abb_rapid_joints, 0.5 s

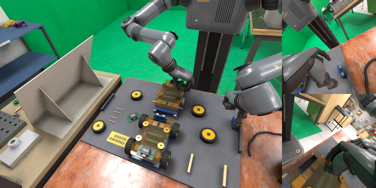R joints 49 47 -53 113 95 -72 -47, 454 -15 83, 0 0 -100, -37 93 0, 14, tips 16 30 124, 25 62 125, 6 61 125, -14 43 56. L joints 63 55 -63 84 116 -103 -113, 514 215 87, -2 -1 -100, 92 40 -3, 45, tips 17 -4 123, 27 -88 125, 6 -44 75, -13 -40 66. Torso joints 593. Camera 992 161 595, -56 -45 -69, -53 84 -12
T_ROB_R: MoveAbsJ [49.0,47.3,-52.6,112.6,94.5,-72.0,-47.3], vmax, fine, tool0;
T_ROB_R: g_MoveTo 14.5;
T_ROB_R: Set_thumb [16.0,30.2,123.6];
T_ROB_R: Set_index [24.8,61.6,125.2];
T_ROB_R: Set_middle [5.6,60.7,124.6];
T_ROB_R: Set_ring [-13.5,42.5,56.1];
T_ROB_L: MoveAbsJ [63.4,55.5,-63.1,84.5,116.3,-102.9,-113.5], vmax, fine, tool0;
T_ROB_L: g_MoveTo 44.9;
T_ROB_L: Set_thumb [16.5,-4.1,123.4];
T_ROB_L: Set_index [27.3,-87.6,124.6];
T_ROB_L: Set_middle [5.6,-43.5,74.9];
T_ROB_L: Set_ring [-13.1,-40.3,66.2];
Set_torso [593.3];

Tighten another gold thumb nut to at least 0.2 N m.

T_ROB_R: MoveAbsJ [43.4,52.8,-53.6,123.2,76.6,-60.5,-17.3], vmax, fine, tool0;
T_ROB_R: g_MoveTo 0.0;
T_ROB_R: Set_thumb [22.2,63.2,108.5];
T_ROB_R: Set_index [22.8,41.5,117.2];
T_ROB_R: Set_middle [5.6,45.8,116.6];
T_ROB_R: Set_ring [-13.4,42.6,56.0];
T_ROB_L: g_MoveTo 44.5;
T_ROB_L: Set_thumb [16.6,-4.2,123.5];
T_ROB_L: Set_index [27.0,-87.8,124.6];
T_ROB_L: Set_middle [5.6,-43.5,75.0];
T_ROB_L: Set_ring [-13.2,-40.2,65.8];
